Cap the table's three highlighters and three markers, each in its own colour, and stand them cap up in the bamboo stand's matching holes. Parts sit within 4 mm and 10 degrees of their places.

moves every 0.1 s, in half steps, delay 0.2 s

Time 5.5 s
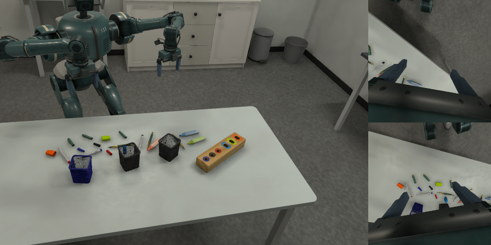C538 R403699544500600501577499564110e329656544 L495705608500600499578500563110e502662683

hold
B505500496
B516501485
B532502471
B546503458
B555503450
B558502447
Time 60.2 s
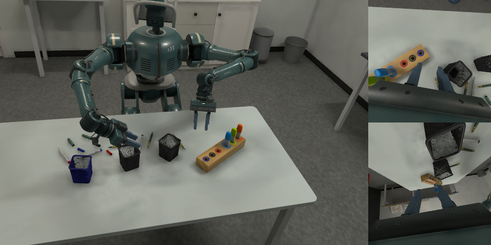C538 R470714480573563526465501594039e404671536 L534717511498587450400500503038e591667587

R431542548439458495500 L396536543506498494500
R421548555429448494500 L385542551504500495500
R421550558426444497500 L385544551502500496500e421498442
R425548557424442498500 L388546548499500498500
R427546556425442499500 L390546547
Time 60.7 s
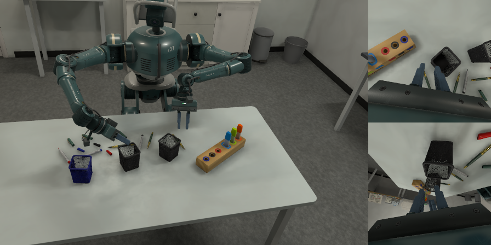C538 R456723490569570518441539571025e383670545 L512725520502589454400504503025e579667576

R427546553426440501500 L390550547497502502500
R431546551426440504500 L391554546496502505500
R432544550425440507500 L399558543496502505500
R432542550426440508500 L415556538497502507500
R434544549427440513500 L440550526
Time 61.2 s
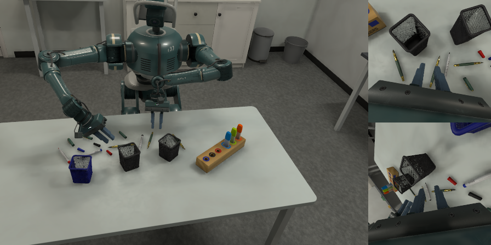C538 R435736505564577500424563485025e357679568 L480739533501588452400503503025e550674561

R437542547426442516500 L467540515498502504500
R442538543432446517500 L487522506
R446532538439452517500
R460524529452462515500
R474518519468474509500
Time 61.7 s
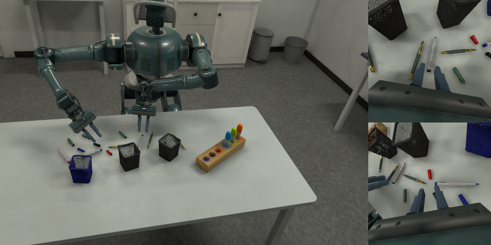C538 R419746516560578481441526423025e347684588 L469749538498587450400500505025e542680560

R487510509484488506500e498508523
Re499508510
hold
R500500500500500500500
hold
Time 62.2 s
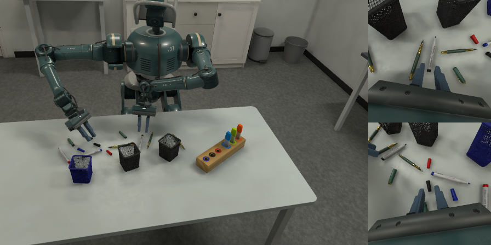C538 R413750520558577472457500410025e345687598 L469749538498587450400500505025e542680560

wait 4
R502500499
hold
hold
hold
R515508497 L496508483
R529518493 L495518467
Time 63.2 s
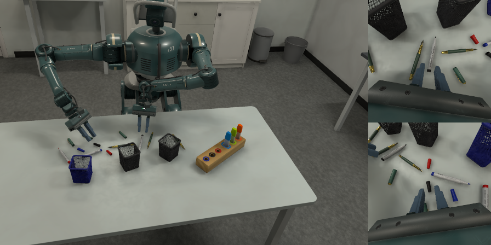C538 R413750520558577472457500410025e345687598 L469749538498587450400500505025e542680560

R528528491 L495528467
R517532493 L496534479
R508532497 L496534491
R503526501 L499528498
R501516502 L500516500
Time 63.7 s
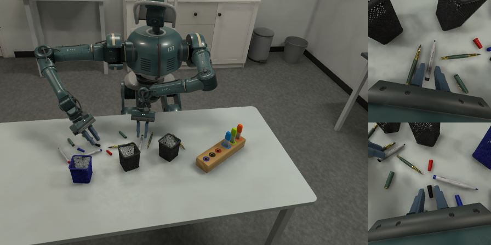C538 R418756519558577472457500410025e347686591 L468756532498587450400500505025e540684559

hold
L500504500503500501500
R500508500503500501475 L500504500503500501475
hold
hold
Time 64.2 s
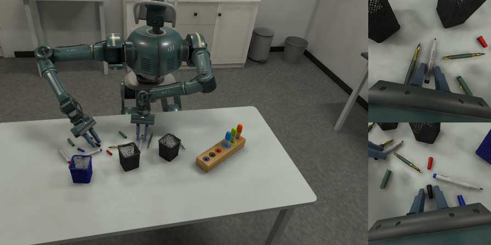C538 R418758519558576472457500410025e347686590 L468758532498587450400500505025e540685559

hold
hold
hold
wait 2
R501480502500498500506 L500480500500500500506
R507448503501492502500 L498454501502504499500
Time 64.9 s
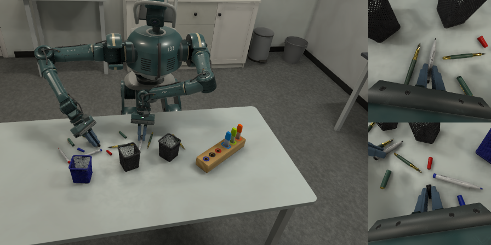C538 R418758519558576472457500410011e347686590 L468758532498587450400500504011e540685559

R531414506502466506500 L497422509506526498500
R555402514502438511500 L494406521512552497500
R572408517502418511500 L492408527512570499500
R577422521503410505500 L490420528507576503500
R573438519503410501500 L490434528499576506500
